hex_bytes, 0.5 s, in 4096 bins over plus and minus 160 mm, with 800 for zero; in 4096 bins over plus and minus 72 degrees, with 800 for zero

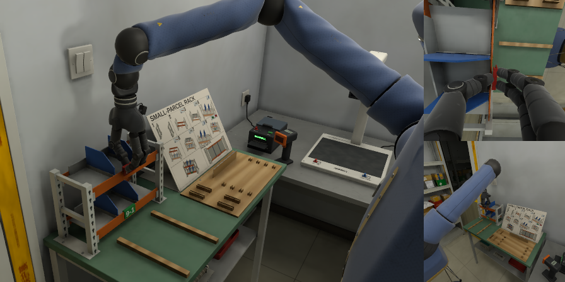R -208 549 950, 1 100 -1, 86 -1 -51, 2, tips 0 -12 176, 15 13 177, -15 12 178. Base. Camera 769, 3 44 90, 100 -6 0

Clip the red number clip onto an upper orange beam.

7F77878257FE7FF7F2FFF800800800800800800800800800800800800
